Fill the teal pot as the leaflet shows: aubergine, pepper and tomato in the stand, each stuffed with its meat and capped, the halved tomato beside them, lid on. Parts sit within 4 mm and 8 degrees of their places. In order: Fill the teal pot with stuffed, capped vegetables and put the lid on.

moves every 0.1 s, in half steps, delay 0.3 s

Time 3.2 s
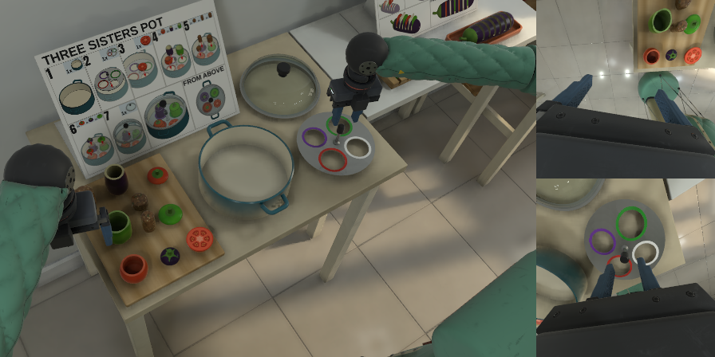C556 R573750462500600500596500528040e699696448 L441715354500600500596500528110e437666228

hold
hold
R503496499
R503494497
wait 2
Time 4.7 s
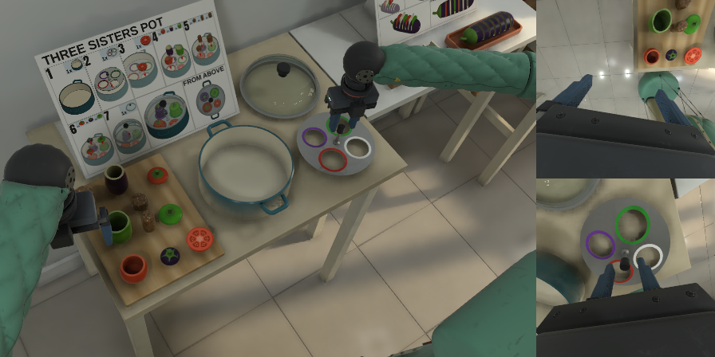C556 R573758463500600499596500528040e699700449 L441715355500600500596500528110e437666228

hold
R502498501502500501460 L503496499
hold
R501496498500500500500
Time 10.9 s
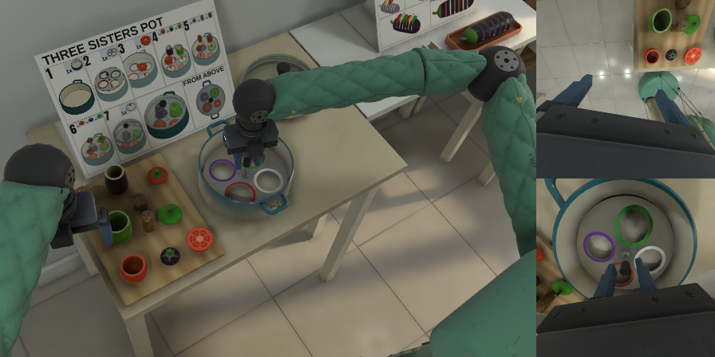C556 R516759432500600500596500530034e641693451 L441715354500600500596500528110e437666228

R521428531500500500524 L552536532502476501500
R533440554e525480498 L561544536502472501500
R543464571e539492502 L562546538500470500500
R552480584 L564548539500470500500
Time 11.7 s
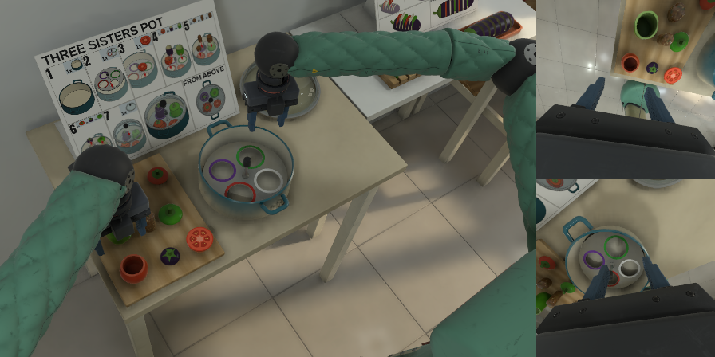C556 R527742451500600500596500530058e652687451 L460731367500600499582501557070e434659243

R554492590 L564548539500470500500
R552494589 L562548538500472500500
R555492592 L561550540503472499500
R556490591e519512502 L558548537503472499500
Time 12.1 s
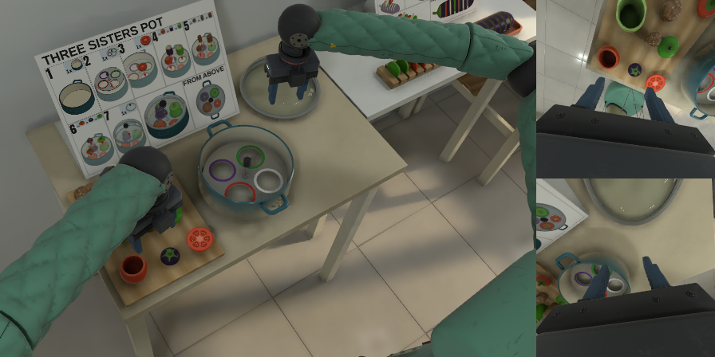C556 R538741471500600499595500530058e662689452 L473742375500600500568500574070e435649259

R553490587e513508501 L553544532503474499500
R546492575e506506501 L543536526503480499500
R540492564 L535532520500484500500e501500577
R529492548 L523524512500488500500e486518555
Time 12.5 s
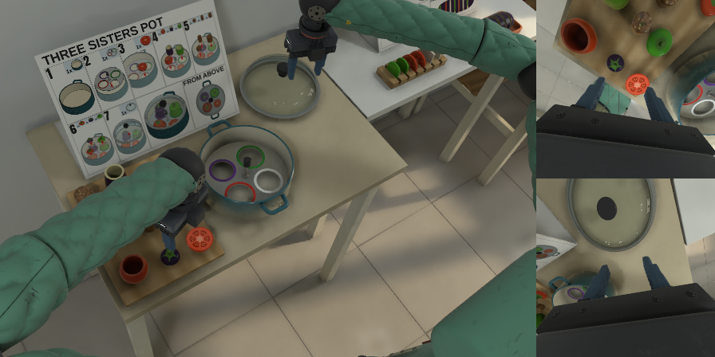C556 R549740490500600499596500530058e670691452 L485753384500600499551501586070e439639279

R520494533 L514516508e483522538
R513496519 L507510503503496499500e489516530
R511496509 L506504501e496508524
L504500500
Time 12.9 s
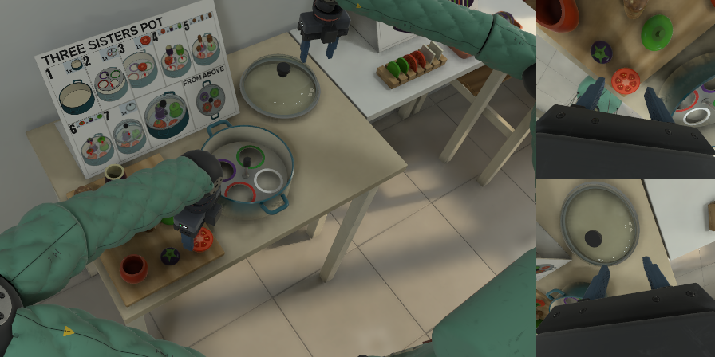C556 R557740503500600499595500530058e672692452 L491760388500600499541501591070e441638292

hold
hold
hold
hold
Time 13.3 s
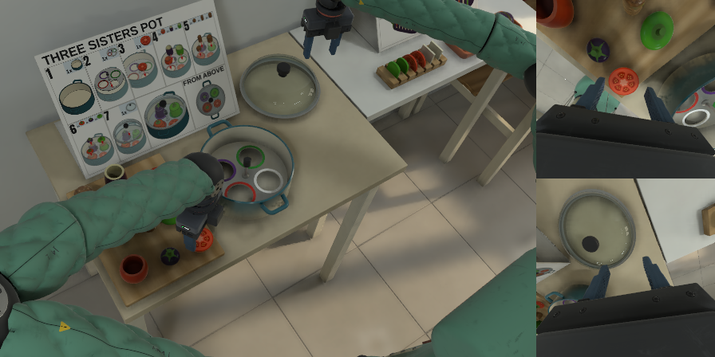C556 R558739506500600500596500530058e673692452 L492762388500600500540500592070e439639294

hold
L504494495
hold
hold
hold
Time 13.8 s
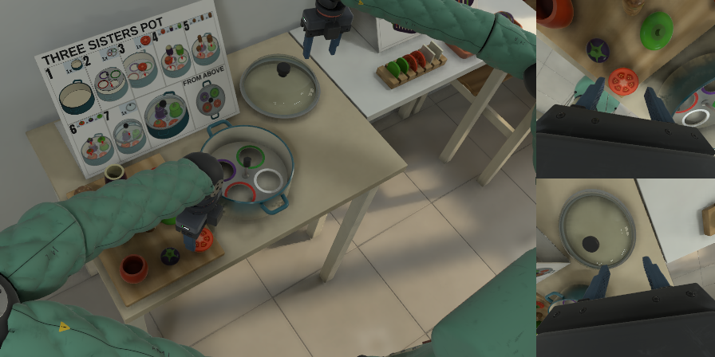C556 R558739506500600500596500530058e673692452 L492762388500600500540500592070e439639294

L502506495
R503498499 L503516493
L503522493
L503522497499500502497
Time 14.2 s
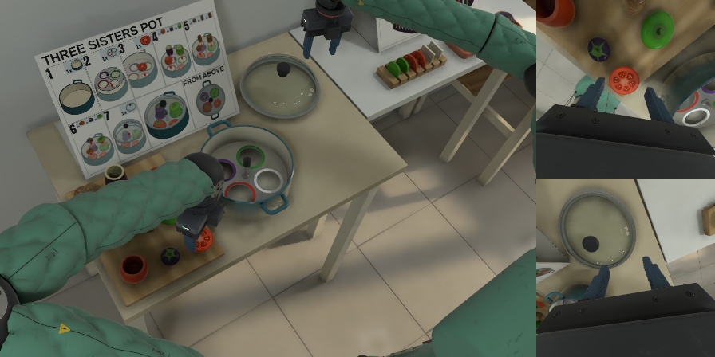C556 R558739506500600500596500530058e673692452 L492761388500600500540500592070e439639294

L503518499
L503510499500500500497
hold
L501498498
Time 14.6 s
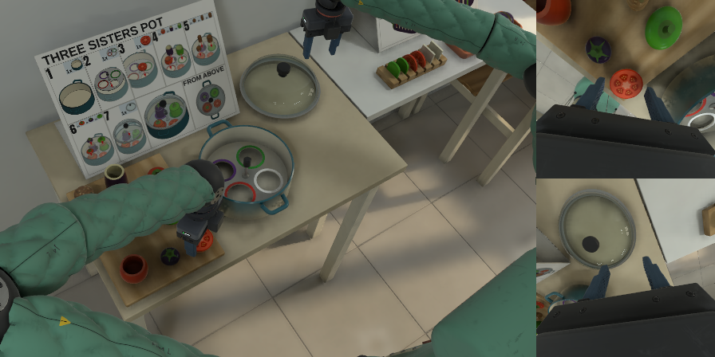C556 R558739506500600500596500530058e673692452 L492766387500600500540500592067e439640297

L501496498500500500497
hold
L503498499500500500497
L503498499
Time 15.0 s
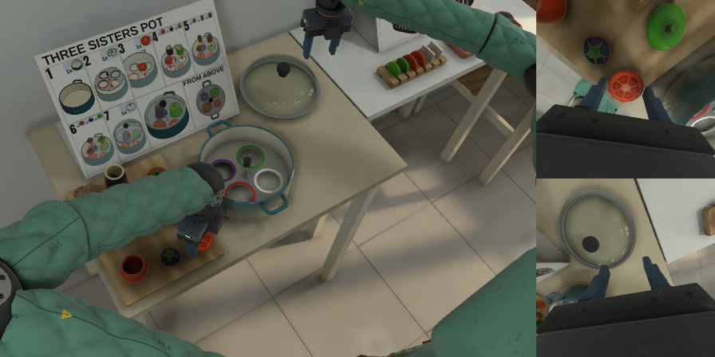C556 R558739506500600500596500530058e673692452 L492768387500600500540500592064e439640298

L501496498500500500497
L501496498
hold
hold
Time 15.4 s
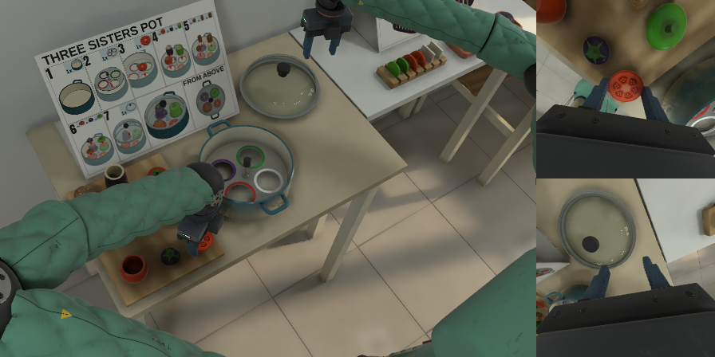C556 R558739506500600500596500530058e673692452 L493768387500600500540500592058e439640298

L503496499501500503497
L503496499502500501496
L503496499500500500508
hold
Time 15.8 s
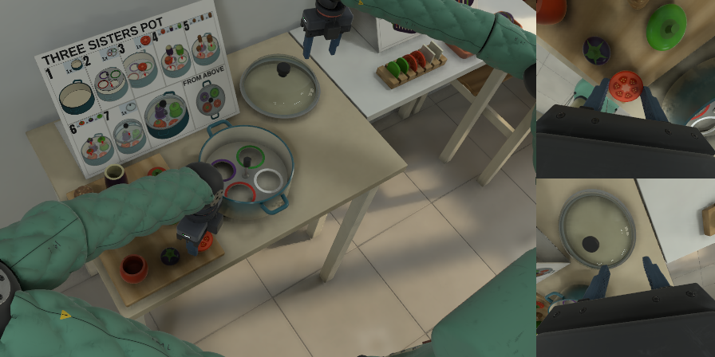C556 R558739506500600500596500530058e673692452 L492768387500600500540500592055e439640298

L501494498500500500508
L503480499
L507460503
L518438514
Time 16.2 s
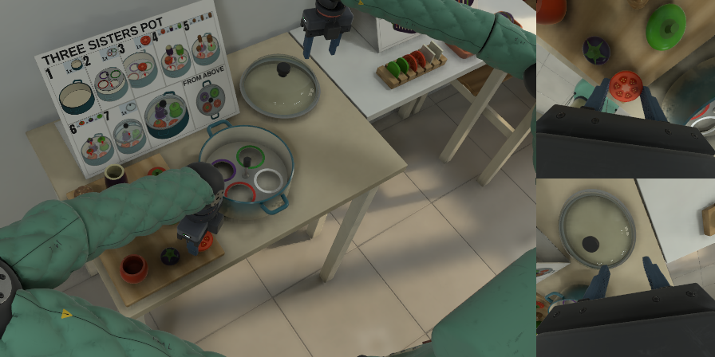C556 R558739506500600500596500530058e673692452 L492768387500600500540500592054e439640298

L531424529e506496516
L545430546e501504542
L554442561e500512570
L563458570e502514593
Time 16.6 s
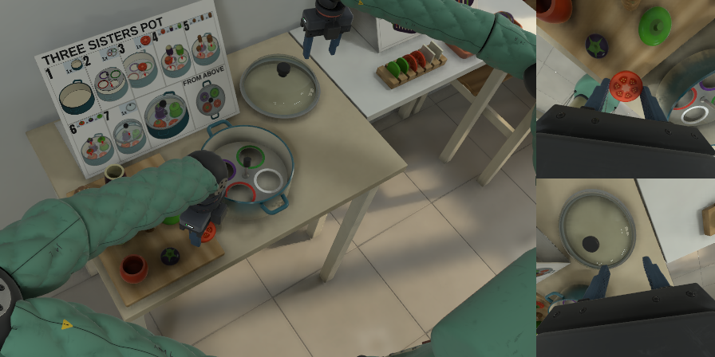C556 R558739505500600500596500530058e673692452 L495758389500600500540500592054e440638295

L567472571e497528601
L569480572e495540609
L570486575e499544616
L569492572e501552616
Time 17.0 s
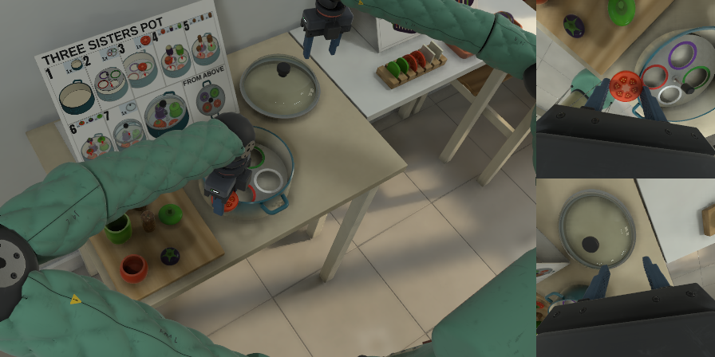C556 R558740506500600500596500530058e673692452 L506748403500600499540501592054e441639306

L568496569e510546611
L556502560e526524595
L548506550e532512580
L535510535e517526565
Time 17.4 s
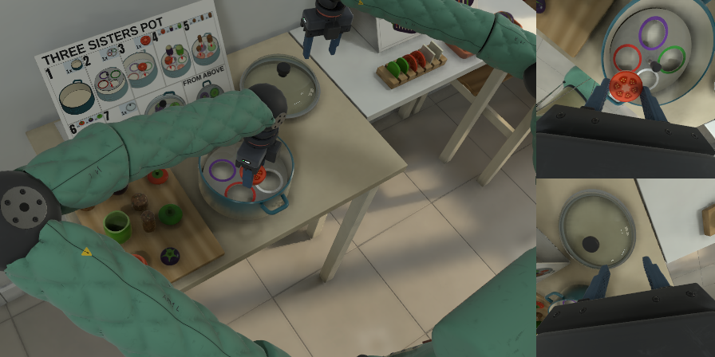C556 R558739506500600500596500530058e673692452 L521745419500600499540501592054e441646327

L522514520e500540550
L509512509e495534535
L504508502e498520523
L503504499e503512519
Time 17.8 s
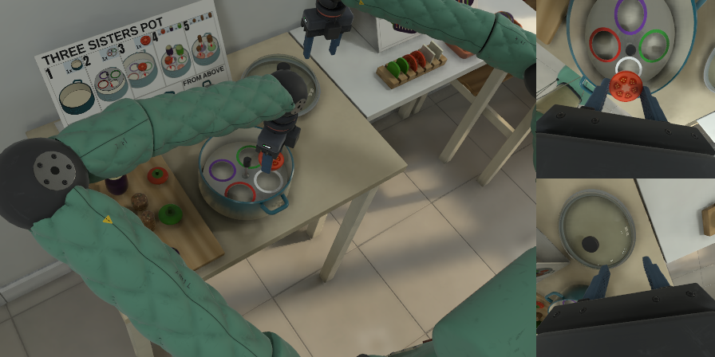C556 R558739506500600500596500530058e673692452 L530747429500600500540500592054e446650342

Le504510515
hold
hold
L503510499
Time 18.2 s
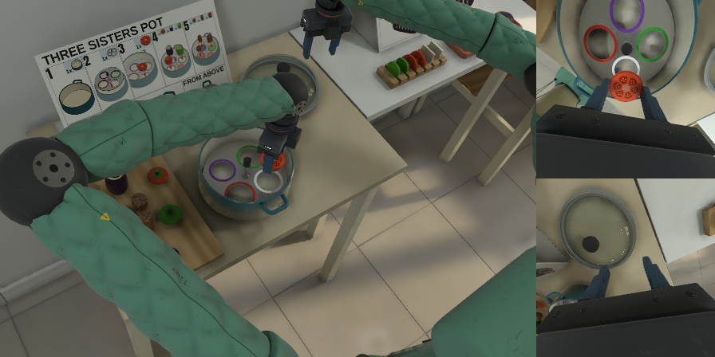C556 R558739506500600500596500530058e673691452 L530750430500600500540500592054e445653345

L503526499
L503548499
L503560499e501532538
L503558499e501534538
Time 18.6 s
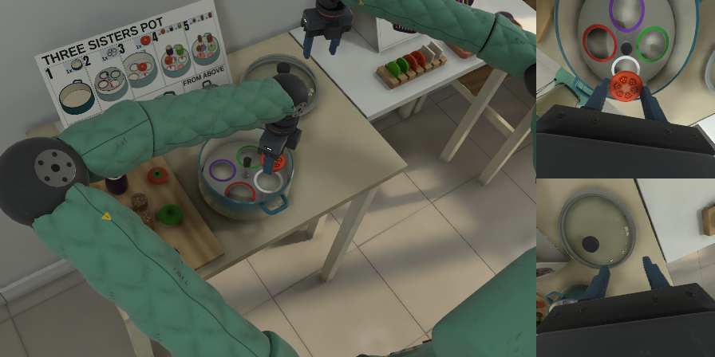C556 R558739506500600500596500530058e673692452 L530752430500600500540500592054e445654346

L501546498e501528531
L501532498e504522526
L503522499e503518523
L503516497e504516521
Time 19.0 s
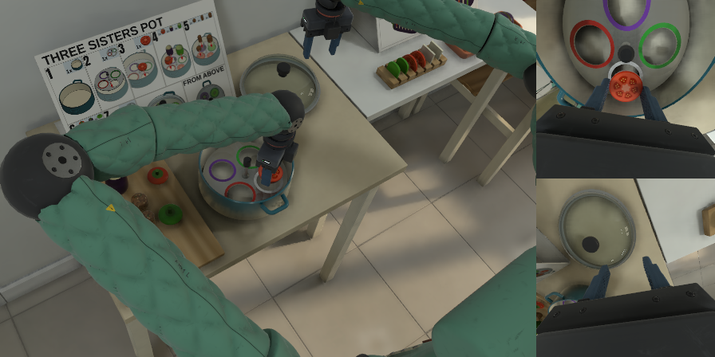C556 R558740506500600500596500530058e673692452 L530764430500600500540500592054e445658351

L501510498e503514517
L501506498e502514514
hold
hold
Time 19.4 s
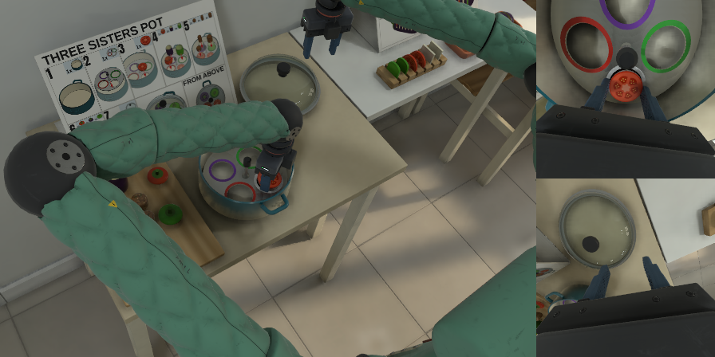C556 R558739506500600500596500530058e673691452 L530769430500600500540500592054e445660353

hold
L503496499500500500512
hold
hold
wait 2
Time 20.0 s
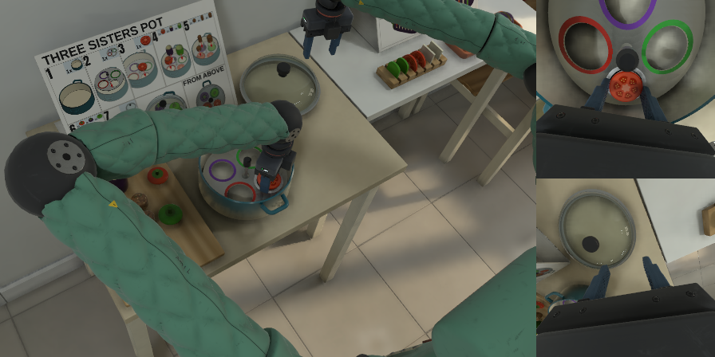C556 R558739506500600500596500530058e673692452 L530770430500600500540500592054e445661353

hold
L500476496
L495454491499502502500
L479434478499508502500
L460424462500516500504e462500437
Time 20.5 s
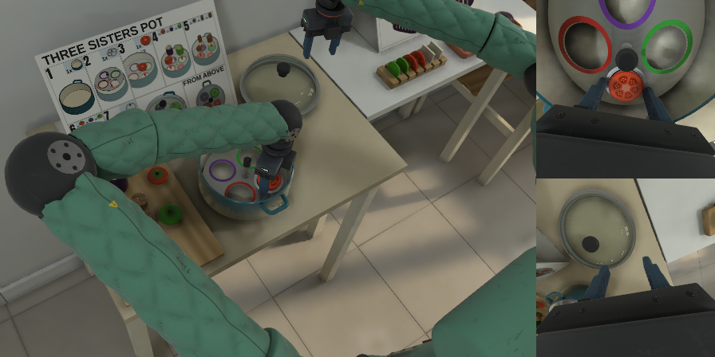C556 R558739506500600500596500530058e673692452 L530770430500600500540500592066e445661353

L439434445500522500500e443518416
L424458434500526500500e440532408
L417478426500530500500e437544400
L419490427500530500500e440552403
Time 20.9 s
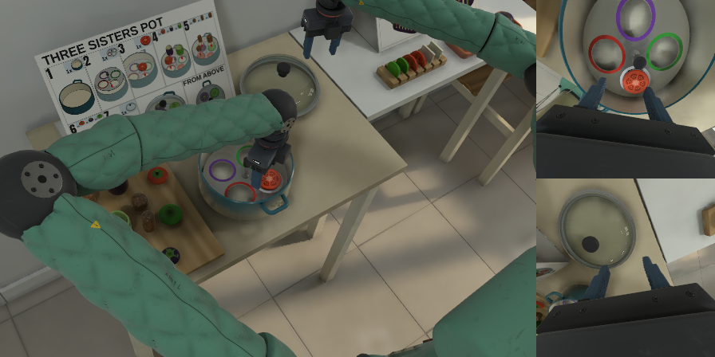C556 R558739506500600500596500530058e673691452 L524756424500600500548500588067e440657342

L419498427499530502500e443560402
L419500427499530502500e450566401
L418502424497530501500e452576396
L417500426499528502500e461582395
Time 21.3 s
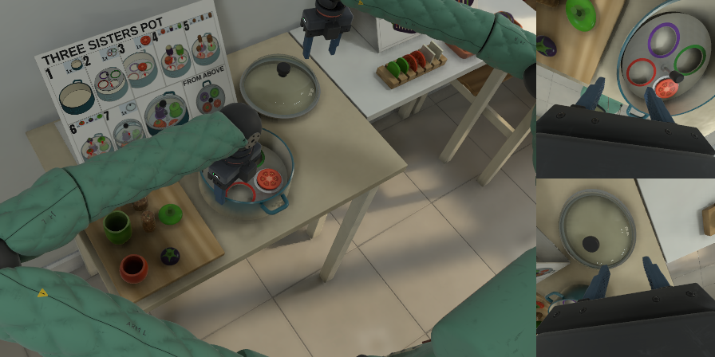C556 R558739506500600500596500530058e673692452 L506752409501600501566499576070e426666319

L417502426499530502500e466590393
L415502425499530502500e473600394
L416504423499530502500e481610395
L419506427499530502500
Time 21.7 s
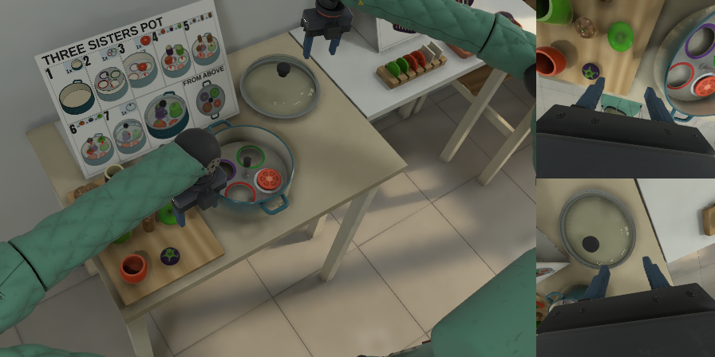C556 R558739506500600500596500530058e673692452 L488753393500600501580499559070e416682293

L425508432497526501500
L436508443497522501500
L453508457499518502500
L467508470499512502500
